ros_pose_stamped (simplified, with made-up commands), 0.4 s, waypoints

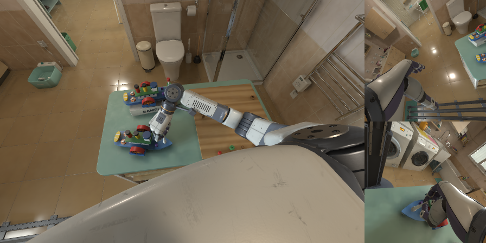R 390 -45 107, -6 10 -99, -51 85 11, 0, tips 18 35 106, 19 53 108, 7 44 64, -10 43 57, -22 41 52. L 338 506 532, 0 0 -100, -100 0 0, 96, tips 15 12 123, 21 -106 124, 4 -106 125, -13 -107 122, -28 -104 102. Base. Head -23 60. Camera 111 -26 707, 46 -19 -87, -39 -92 0
right_pose: {position: {x: 0.3897, y: -0.0448, z: 0.1072}, orientation: {x: 0.264, y: -0.963, z: -0.054, w: 0.014}}
right_gripper: {position: 0.0000}
right_thumb: {thumb_x: 0.0176, thumb_y: 0.0354, thumb_z: 0.1063}
right_index: {index_x: 0.0191, index_y: 0.0529, index_z: 0.1076}
right_middle: {middle_x: 0.0067, middle_y: 0.0443, middle_z: 0.0644}
right_ring: {ring_x: -0.0101, ring_y: 0.0426, ring_z: 0.0573}
right_little: {little_x: -0.0217, little_y: 0.0407, little_z: 0.0524}
left_pose: {position: {x: 0.3378, y: 0.5057, z: 0.5316}, orientation: {x: 0.707, y: -0.707, z: 0.000, w: 0.000}}
left_gripper: {position: 0.0960}
left_thumb: {thumb_x: 0.0150, thumb_y: 0.0120, thumb_z: 0.1231}
left_index: {index_x: 0.0211, index_y: -0.1057, index_z: 0.1242}
left_middle: {middle_x: 0.0039, middle_y: -0.1062, middle_z: 0.1253}
left_ring: {ring_x: -0.0126, ring_y: -0.1069, ring_z: 0.1215}
left_little: {little_x: -0.0282, little_y: -0.1044, little_z: 0.1022}
base: {forward: 0.0000, left: 0.0000, turn_left: 0.000}
head: {pan: -0.401, tilt: 1.048}

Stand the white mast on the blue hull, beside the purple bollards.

right_pose: {position: {x: 0.3896, y: -0.0448, z: 0.1001}, orientation: {x: 0.264, y: -0.963, z: -0.054, w: 0.014}}
right_thumb: {thumb_x: 0.0183, thumb_y: 0.0381, thumb_z: 0.1041}
right_index: {index_x: 0.0199, index_y: 0.0491, index_z: 0.1052}
right_middle: {middle_x: 0.0067, middle_y: 0.0443, middle_z: 0.0643}
right_ring: {ring_x: -0.0102, ring_y: 0.0428, ring_z: 0.0571}
right_little: {little_x: -0.0211, little_y: 0.0400, little_z: 0.0531}
left_pose: {position: {x: 0.3377, y: 0.5058, z: 0.5316}, orientation: {x: 0.707, y: -0.707, z: 0.000, w: 0.000}}
base: {forward: 0.0000, left: -0.0003, turn_left: 0.001}
head: {pan: -0.399, tilt: 1.048}
